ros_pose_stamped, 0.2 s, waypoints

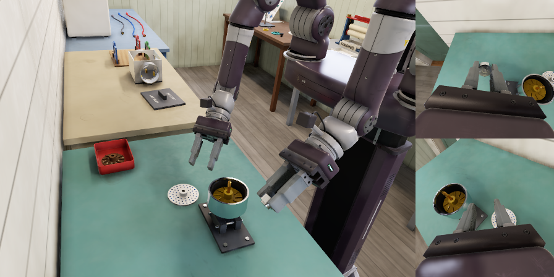R 501 -79 136, 63 49 -60, 62 -79 0, 41. L 520 191 235, 82 0 -58, -17 -95 -25, 27. Base. Camera 863 479 620, -48 -71 -52, -85 53 6
right_pose: {position: {x: 0.5011, y: -0.0788, z: 0.1359}, orientation: {x: -0.846, y: -0.293, z: -0.421, w: 0.145}}
right_gripper: {position: 0.0414}
left_pose: {position: {x: 0.5200, y: 0.1907, z: 0.2350}, orientation: {x: -0.878, y: 0.135, z: -0.454, w: 0.070}}
left_gripper: {position: 0.0269}
base: {forward: 0.0000, left: 0.0000, turn_left: 0.000}

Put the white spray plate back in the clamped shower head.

right_pose: {position: {x: 0.5057, y: -0.1303, z: 0.0729}, orientation: {x: -0.844, y: -0.286, z: -0.431, w: 0.141}}
right_gripper: {position: 0.0454}
left_pose: {position: {x: 0.5197, y: 0.1909, z: 0.2352}, orientation: {x: -0.879, y: 0.136, z: -0.451, w: 0.072}}
left_gripper: {position: 0.0009}
base: {forward: -0.0003, left: 0.0002, turn_left: 0.000}
